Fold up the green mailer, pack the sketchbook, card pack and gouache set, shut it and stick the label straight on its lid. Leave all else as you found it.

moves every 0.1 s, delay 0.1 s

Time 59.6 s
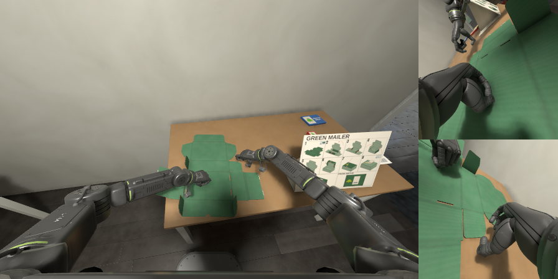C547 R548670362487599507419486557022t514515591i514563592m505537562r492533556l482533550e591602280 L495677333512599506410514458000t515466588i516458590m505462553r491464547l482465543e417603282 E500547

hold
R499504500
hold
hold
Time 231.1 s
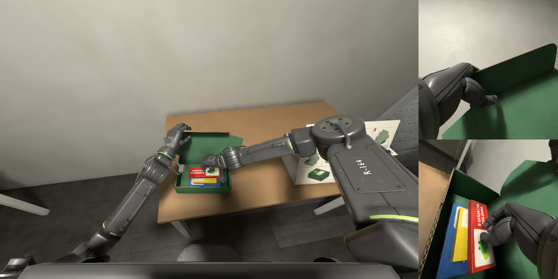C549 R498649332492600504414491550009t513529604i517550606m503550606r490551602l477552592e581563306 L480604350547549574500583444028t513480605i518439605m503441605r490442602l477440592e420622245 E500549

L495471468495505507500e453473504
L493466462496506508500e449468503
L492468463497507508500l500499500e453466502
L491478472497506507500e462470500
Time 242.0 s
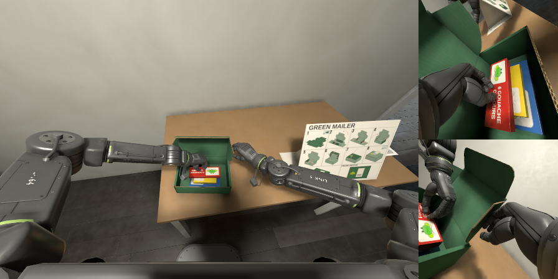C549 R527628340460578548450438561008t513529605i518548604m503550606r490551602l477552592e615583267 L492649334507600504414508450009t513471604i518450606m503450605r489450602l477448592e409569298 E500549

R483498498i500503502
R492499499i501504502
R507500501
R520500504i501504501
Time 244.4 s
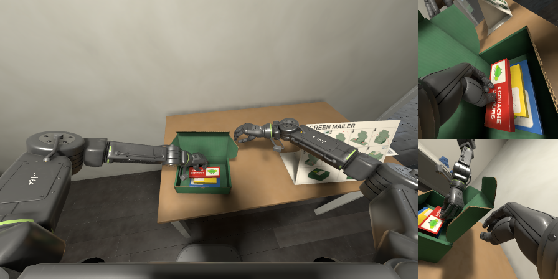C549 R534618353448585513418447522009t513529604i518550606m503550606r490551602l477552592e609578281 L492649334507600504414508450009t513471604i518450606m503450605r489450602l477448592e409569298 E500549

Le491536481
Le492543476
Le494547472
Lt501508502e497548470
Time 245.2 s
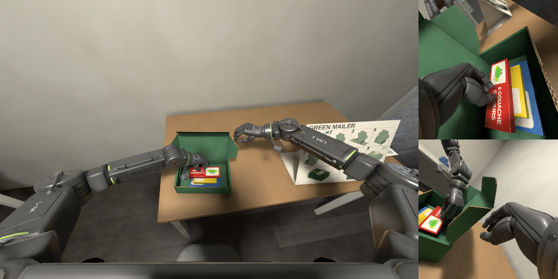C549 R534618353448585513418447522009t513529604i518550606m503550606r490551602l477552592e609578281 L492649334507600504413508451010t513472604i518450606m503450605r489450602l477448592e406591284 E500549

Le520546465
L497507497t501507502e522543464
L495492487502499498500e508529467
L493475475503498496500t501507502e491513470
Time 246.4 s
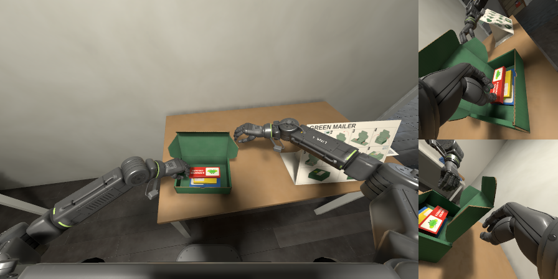C549 R534618353448585513418447522009t513529604i518550606m503550606r490551602l477552592e609578280 L473632315520597512417524449010t512472604i518450606m503450605r489450602l477448592e391599251 E500549

L437484502503503494500
L438484511503503494500
L444484518504504494500
L453485522504504494500
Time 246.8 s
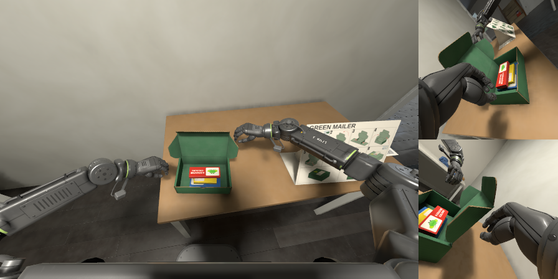C549 R534618353448585513418447522009t513529604i518550606m503550606r490551602l477552592e610578280 L452627316528595515417531453010t512472604i518450606m503450605r489450602l477448592e377578243 E500549

L467485527504504494500
L480487534503504494500
L492487545503504494500
L501487553503505494500
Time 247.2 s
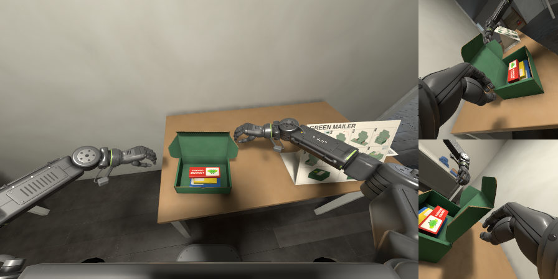C549 R534618353449585513418447522009t513529604i518550606m503550606r490551602l477552592e610578280 L442622326535592517418539459010t512472604i518450606m503450605r489450602l477448592e377577243 E500549

L513488556504507494500
L525490554504510493500
L538492548504512493500
L542494541503513493500
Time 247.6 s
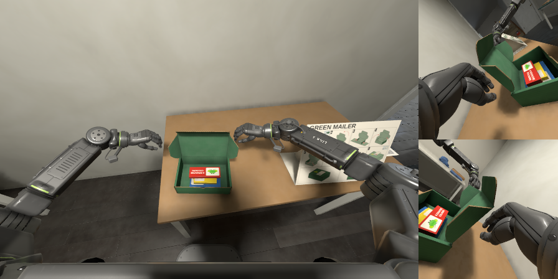C549 R534618353449585513418447522009t513529604i518550606m503550606r490551602l477552592e610578280 L446618345545588517418548468010t512472604i518450606m503450605r489450602l477448592e387590258 E500549

L531497524502509495500
L515501506
hold
L499501495501500500500
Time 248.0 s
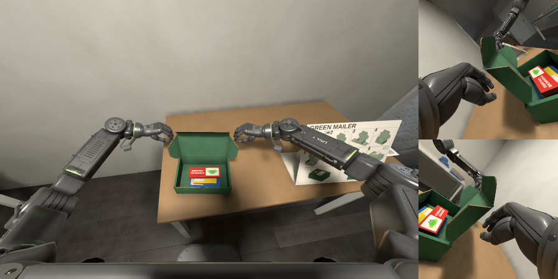C549 R534618352448585513418447522009t513529604i518550606m503550606r490551602l477552592e609578279 L456618352551585513418553477010t512472604i518450606m503450605r489450602l477448592e398595272 E500549

hold
hold
hold
hold
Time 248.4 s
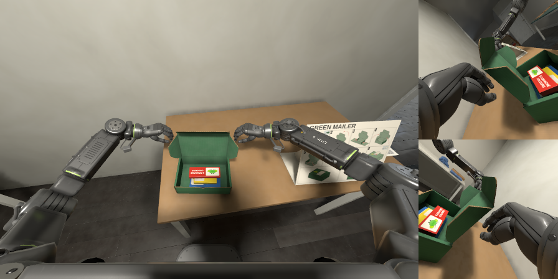C549 R534618352448585513418447522009t513529604i518550606m503550606r490551602l477552592e610578280 L456618352551585514418553478010t512472604i518450606m503450605r489450602l477448592e398595271 E500549

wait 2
R500499498 L499499497
R500499498
hold
R500499498
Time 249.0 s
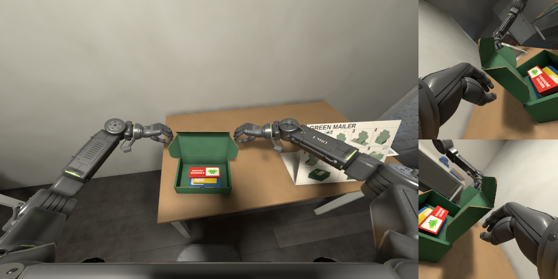C549 R534618352448585513418447522009t513529604i518550606m503550606r490551602l477552592e610578280 L456618352551585514418553478010t512472604i518450606m503450605r489450602l477448592e398595271 E500549

hold
hold
R493499493 L506499494
R487498488 L512498488
R485498486 L515498485
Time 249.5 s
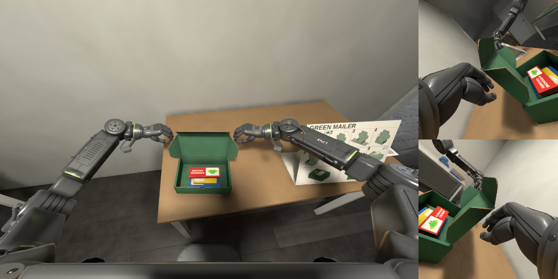C549 R533618351449585513418447522009t513529604i518550606m503550606r490551602l477552592e610578279 L456618351551585514418553478010t512472604i518450606m503450605r489450602l477448592e398595270 E500549

R488498487 L513498486
R490499489 L510499489
R491499490 L509499491
R491500489 L509500490e497499496
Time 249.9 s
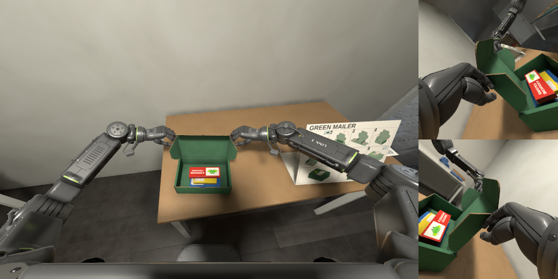C549 R529618347449585513418447522008t513529604i518548605m503550606r490551602l477552592e611577279 L461618347551585514418553478009t512472604i517452605m503450605r489450602l477448592e397596268 E500549

R492501487i500503500 L508501487
R493504482 L506504482i500496501
R496508478i500506501 L505508477i500494501
R497511475i500509502 L505511474m500497501
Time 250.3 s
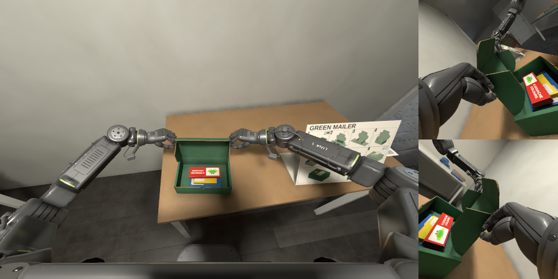C549 R527618343448585513418447522006t513529605i517544603m503550606r490551602l477552592e612577277 L462618343551585514418553477006t512472605i517454604m503453604r489450602l477448592e395596265 E500549

R498514474i501510503 L504514473i501492502m500495502
R498517473i501511503 L504517473i501492502
R498521473i501512504m501501500 L504522473i501491502m500493503
R498525474i501513503 L504526474i501491502m500493503
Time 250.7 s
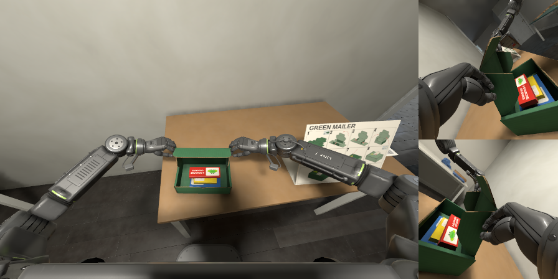C549 R527622335448584514419446522006t513529605i517545604m503549605r490551602l477552592e615578273 L462622334552584515419554477006t512472605i518453604m503454604r489450602l477448592e392597259 E500549

R498528476i501513503 L504529476m501492503
R497530480i501513503 L504530480i501490502m501491503
R497529484i500514503m501503501 L504530484
R497527489 L505527488i500489502m500490503
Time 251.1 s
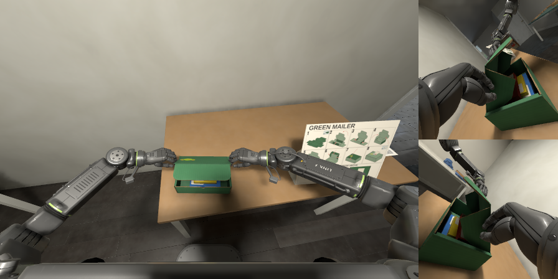C549 R527631328448584514419446522007t513529605i518547605m503549604r490551602l477552592e616582268 L462631327552584515419554478006t512472605i518453604m504453604r489450602l477448592e391599252 E500549

R496523491i500515502 L505523492i500488503m500490504e503505496
R496515494 L505515494m500490504
R498508496i501516503m500504502 L503508496i500487503m500490504
R508502498i501518503 L493501498i500487502m500490503
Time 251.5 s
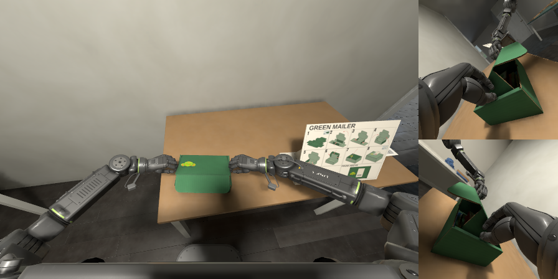C549 R527637325448584514419446522006t513529605i517546604m504548604r490551602l477552592e616585266 L462638325552584514419554478008t512472605i517452605m504451605r489450602l477448592e392600249 E500549

R520496499i501518503 L481496498i501487502m500490503
R529487499i501516502m499503501 L471487499i501489502
R532480499i501507501m499499500 L467480499i501498500m500501499
R524482499i500491499m499498499 L475482499i500508499m500507498
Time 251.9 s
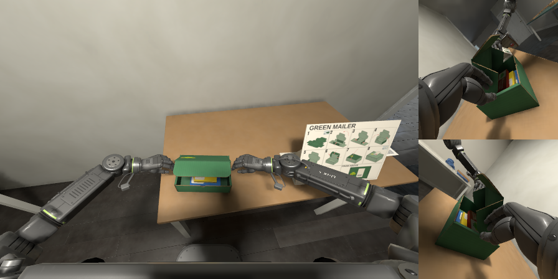C549 R534635324448585513418447522017t513529604i518564607m504553606r490551602l477552592e618583263 L456635324551585514418553478019t512472604i518439607m504442608r489450602l477448592e389598247 E500549

R513490499i500487498 Li499510498m500507497
Ri499488498 Lm500505498
Ri499494499 Li500504499
hold
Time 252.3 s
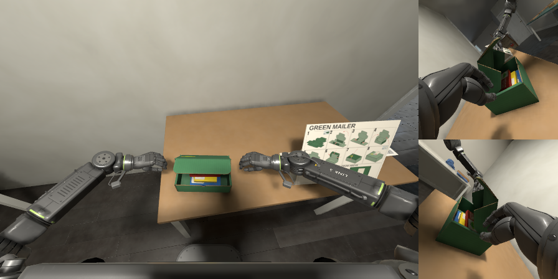C549 R538632325449585513418447522010t513528605i518552606m503551605r490551602l477552592e621580261 L451632324551585514418553478010t512472604i517449605m504449605r489450602l477448592e387595246 E500549

hold
R503501522498498499500 L506479498498493501500t500506500i500494500m500494500r500493500l500494500
R505503546496497499500 L513459498495486502500t500512500i500488500m500489500r500492500l499488500
R507504565495496498500 L518444498494480503500t500516500i500483500m500484500r500488500l500486500e474455498
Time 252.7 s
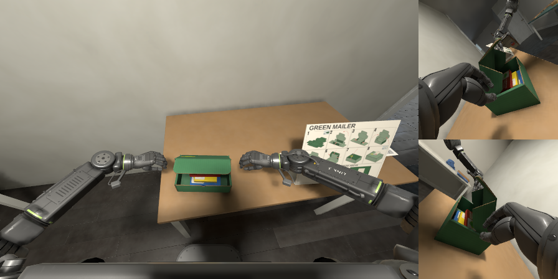C549 R539632328449585512418447522010t513528605i517550606m503551605r490551602l477552592e620580262 L452629324550585515419552474015t512474605i518447605m504447605r489447602l477445592e386594246 E500549

R507504568494495497500 L521442498493479503500t500518500i500482500m500482500r500486500l500482500
R505504563495495497500 L528447497493478502500t500515500i500486500m500486500r500483500l501488500
R502505554496496497500 L536454496493479502500
R498508539497498498500 L547464497494479501500l501497499
